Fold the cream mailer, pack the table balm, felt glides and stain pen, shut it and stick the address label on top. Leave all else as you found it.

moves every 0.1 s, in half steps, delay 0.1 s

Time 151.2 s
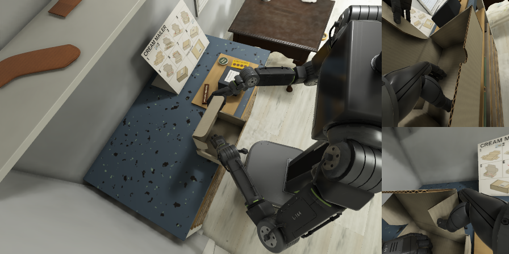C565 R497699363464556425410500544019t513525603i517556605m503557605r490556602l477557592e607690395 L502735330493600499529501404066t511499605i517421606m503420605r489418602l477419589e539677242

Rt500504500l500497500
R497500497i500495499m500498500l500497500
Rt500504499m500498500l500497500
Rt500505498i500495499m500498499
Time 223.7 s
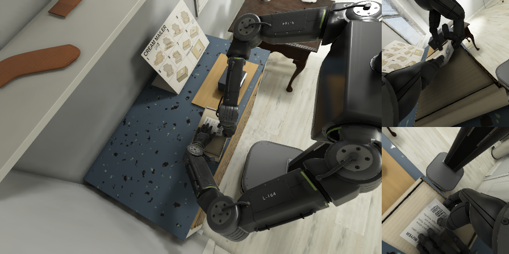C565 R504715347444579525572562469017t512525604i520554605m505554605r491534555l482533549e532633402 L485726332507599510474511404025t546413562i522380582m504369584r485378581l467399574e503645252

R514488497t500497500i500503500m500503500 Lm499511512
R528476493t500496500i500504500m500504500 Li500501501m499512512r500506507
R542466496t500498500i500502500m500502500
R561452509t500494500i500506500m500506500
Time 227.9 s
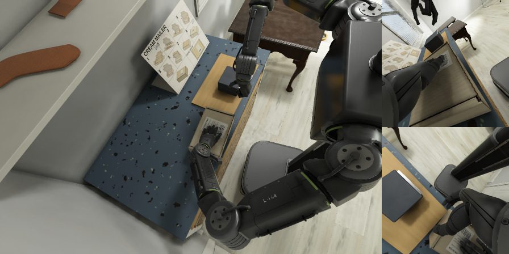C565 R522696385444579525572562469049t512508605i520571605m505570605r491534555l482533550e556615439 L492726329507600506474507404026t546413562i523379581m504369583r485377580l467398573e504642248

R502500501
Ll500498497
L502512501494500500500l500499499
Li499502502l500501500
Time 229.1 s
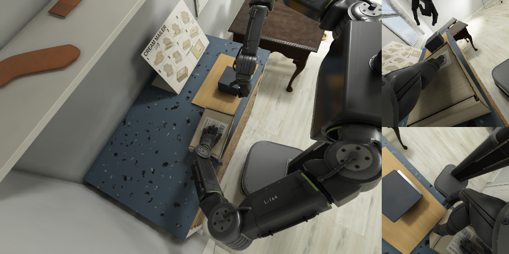C565 R522696385444579525572561469049t512508605i520571605m505570605r491534555l482533550e556615439 L492724330507600507475508404023t546413562i522381583m503374589r485381585l466397571e503640247

L531454490m500498498r500497497e496462482
L554476479m500494494r500496496e505474474
L552506478e507492481
L535530485
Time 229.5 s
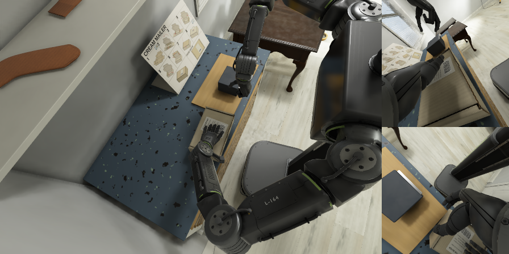C565 R522696385444579525572561469049t512508605i520571605m505570605r491534555l482533550e556615439 L497717328507600505474507404024t546413562i523380582m503373588r485379583l466397571e503635244

L515550493r500500499
L504558495m500499499
L502552494
L500540494
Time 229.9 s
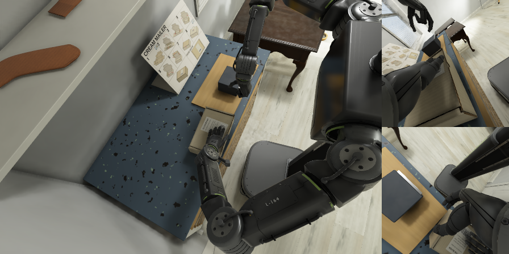C565 R522696385444579525572561469049t512508605i520571605m505570605r491534555l482533550e556615439 L499724327507600505474507404025t546413562i523380581m503371586r485379582l466397571e504640245

L502526494r501501501
Lr500501501
hold
Lm500506507r500503504
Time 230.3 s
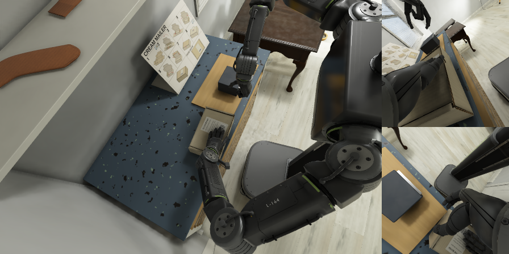C565 R523696385444579525572562469049t512508605i520571605m505570605r491534555l482533550e556615439 L499727326507599508474509404028t546413562i523378580m503367580r485375577l466397571e505642244

Li500501502m500507508r500503505
Lm500508510r500504506
R503498503t500499500i500501500m500501500 L503506499i499502503
R504498512500506500500 L502494501m500509511r500505507
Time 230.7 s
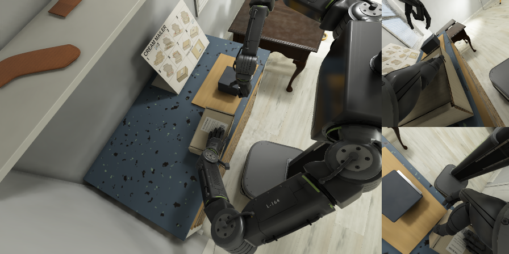C565 R522696385444579525572562469049t512508605i520571605m505570605r491534555l482533550e556615439 L499727326507599509474510404028t546413562i523378579m504367580r485375577l466397571e506643244

R508496526500516500500t500498500i500502500m500502500 L502478501m500510511r500506507
R515494548500528500500t500497500i500503500m500503500 L502454501m500508510
R521490567500538500500 L501430496m500509509r500504505e487446489
R525488579500544500500t500495500i500504500m500505500 L495416477m500506506e496436469
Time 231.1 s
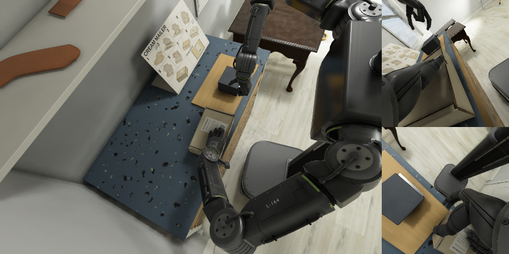C565 R523696390446579530569561462054t512506605i520573605m506573605r491534555l482533550e561615442 L499724326507600507474508404024t546413562i522380582m504374589r485380584l466397571e505638243

R525488583500548500500t500497500i500502500m500503500 L489412454i500500499m500498498r500499498
R526488586500550500500t500495500i500505500m500505500 L477420422m500494494
R525488585502550501500t500497500i500503500m500502500 L468426395r500500499
R525488585502550501500t500494500i500506500m500505500 L461432378r500497497
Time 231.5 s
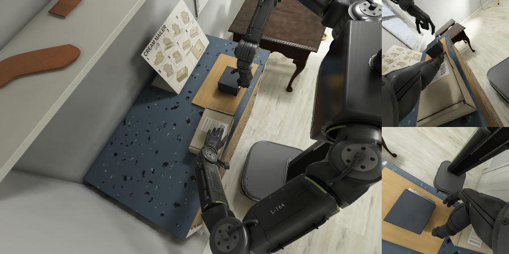C565 R527694401454579540560561448062t512502605i520576606m506577605r491534555l482533550e570614447 L497712321506600505474507404023t546413562i522380582m504374589r485381585l466397571e506631237

R525488585502550501500t500497500i500503500m500503500e572496524 L459434373
R524488587500550500500t500495500i500505500m500506500e575492523 L464444387
R524488587500548500500m500503500 L473454410r500500499
R520490575500542500500t500496500i500503500m500504500 L482472443r500500499
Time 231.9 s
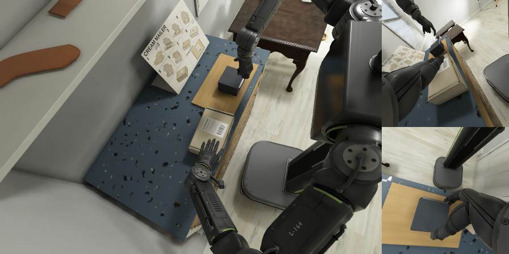C565 R531692417468579552541561433075t512496605i520583606m506583606r491534555l482533550e585613453 L491701301507600505474507404025t546413562i522380581m504372586r485379583l466397571e517625222

R517494559502532501500 L492484469
R511496536502520501500 Lr500501500
Lr500497496
hold
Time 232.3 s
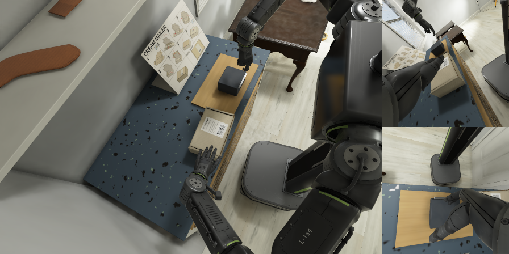C565 R534691425476579557530561427080t512493604i520585606m506585606r491534555l482533550e591613454 L489699295507600505474507404025t546413562i522380581m504372586r485382586l466397571e519624220

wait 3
Lr500501500
Lr500498497
R504498499
hold
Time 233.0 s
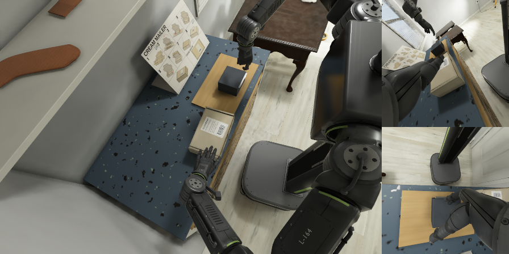C565 R534691426477579557529562427080t512493604i520585606m506585606r491534555l482533550e591613454 L489699295507600505474507404025t546413562i522380581m504372586r486382586l466397571e519624220

hold
hold
hold
hold
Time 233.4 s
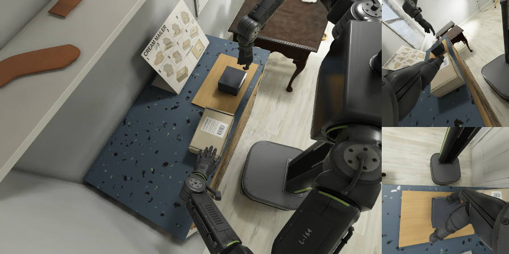C565 R534691426477579557529562427080t512493604i520585606m506585606r491534555l482533550e592613454 L489699295507600505474507404025t546413562i522380581m504372586r486381586l466397571e519624220

hold
hold
hold
hold
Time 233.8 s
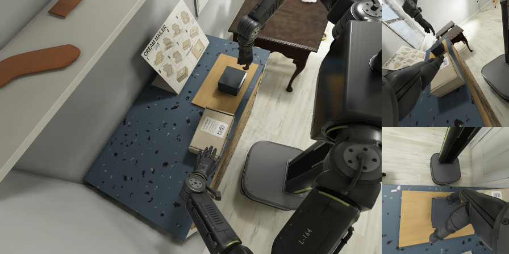C565 R534691426477579557529562427080t512493604i520585606m506585606r491534555l482533550e592613454 L489699295507600505474507404025t546413562i522380581m504372586r486381585l466397571e519624220

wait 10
Lr500501500
Lr499498497
hold
hold
hold
Lr500497496
done
